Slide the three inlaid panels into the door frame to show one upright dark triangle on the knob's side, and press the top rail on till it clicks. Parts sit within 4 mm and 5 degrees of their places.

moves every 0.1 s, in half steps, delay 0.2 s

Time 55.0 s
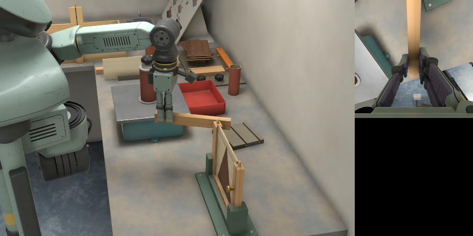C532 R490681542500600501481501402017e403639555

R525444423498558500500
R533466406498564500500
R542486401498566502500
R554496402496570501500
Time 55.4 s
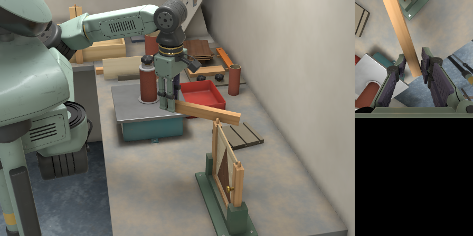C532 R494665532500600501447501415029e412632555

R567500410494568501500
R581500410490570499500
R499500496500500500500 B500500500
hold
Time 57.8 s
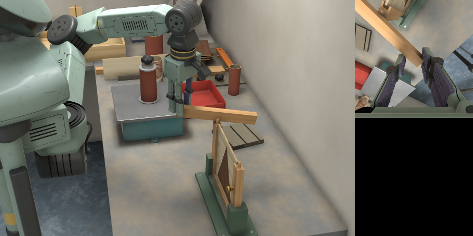C532 R501661521499600507435504425030e425627555

R495502495494468497500
R494502497496468497500
R496504497496468499500
R496502497496468499500
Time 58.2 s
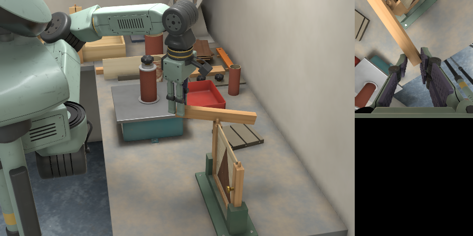C532 R500661520500600505455504411024e421624553

R496500497496468497500e490500497
R498500498496468497500e495516507
R498502500496468497500e499516508
R498502500496468497500
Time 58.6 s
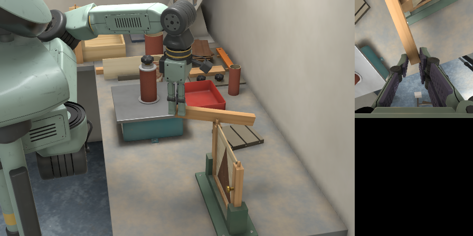C532 R499662520500600503475503403020e418622551

R498500500498468500500
R498500500498472500500e493492495
R498500500498478500500e498504502
R500500500498484500500
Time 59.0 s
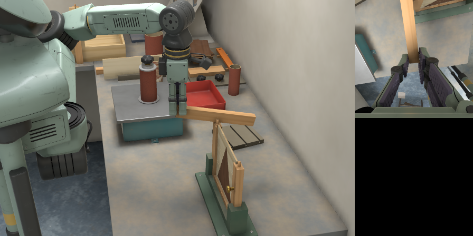C532 R499662520501600500502500400018e417623551

R500500500
hold
hold
hold
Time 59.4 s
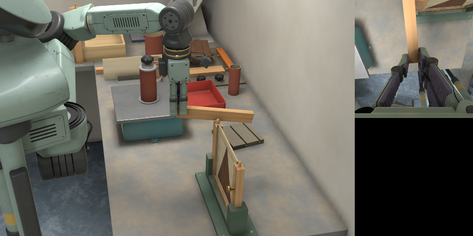C532 R499662520501600499511499401017e416623551

hold
R500498500
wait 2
R500500500500500498500
hold
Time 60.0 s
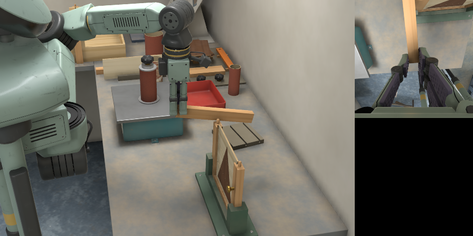C532 R499662520501600499511499401017e416623551

hold
R493498509
R485496522
R477496535
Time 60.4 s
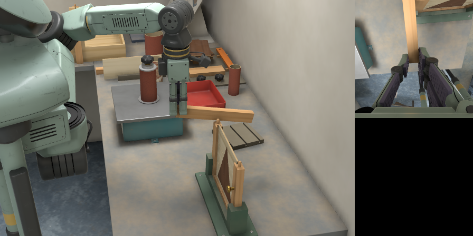C532 R498662520501600499511499401017e416623551

R470498542
R465506546
R463518547
R466536542
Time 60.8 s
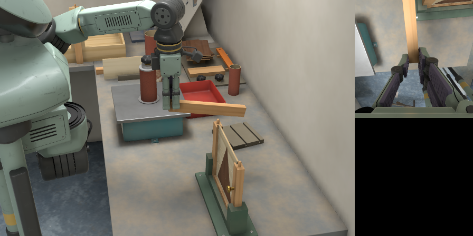C532 R494661527502600499511499401017e410626552

R470552530500502500500
R475564519
R478572513
R481574507502502500500e466524495
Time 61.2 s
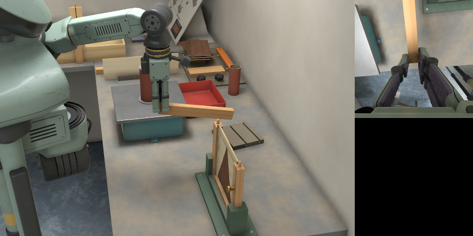C532 R486670536501600499511499401017e401634553

R481574507e463514489
R483572506e469518492
R487570506e476530499
R491570505
